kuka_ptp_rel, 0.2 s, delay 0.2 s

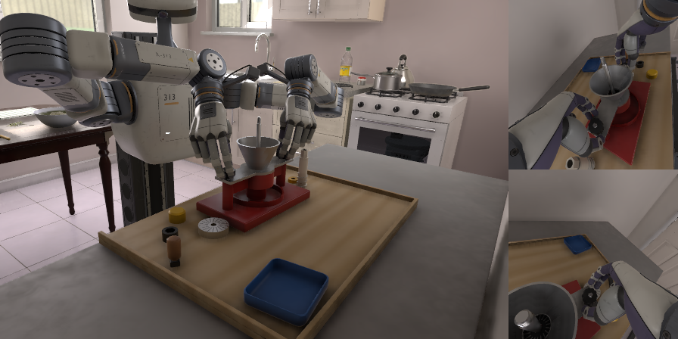R joints 119 36 -100 127 78 -101 139, 470 -126 960, 18 16 -97, 68 -74 0, 40, tips 15 19 125, 24 74 126, 6 74 125, -10 41 66, -21 39 60. L joints 83 46 -62 122 84 -76 44, 457 66 957, -15 -19 -97, -81 58 1, 38, tips 15 -20 124, 24 -74 125, 6 -74 125, -10 -41 66, -21 -39 60. Torso joints 543. Base. Camera 1004 -589 1210, -66 67 -34, 70 71 3

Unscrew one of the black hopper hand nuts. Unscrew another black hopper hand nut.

R: PTP_REL {A1 -0.16, A2 0.03, A3 -0.11, A4 0.07, A5 -0.20, A6 0.07, A7 0.09}
R: GRIP(22.7)
R: SET_thumb({thumb_x 0.6, thumb_y 3.8, thumb_z -1.0})
R: SET_index({index_x -0.9, index_y -0.9, index_z -0.4})
R: SET_middle({middle_x 0.0, middle_y 0.6, middle_z -0.4})
L: PTP_REL {A1 -0.19, A2 0.02, A3 -0.10, A4 0.07, A5 -0.21, A6 0.13, A7 0.01}
L: GRIP(23.7)
L: SET_thumb({thumb_x 0.5, thumb_y -1.4, thumb_z -0.9})
L: SET_index({index_x 0.0, index_y -0.6, index_z -0.4})
L: SET_middle({middle_x 0.0, middle_y -0.6, middle_z -0.4})
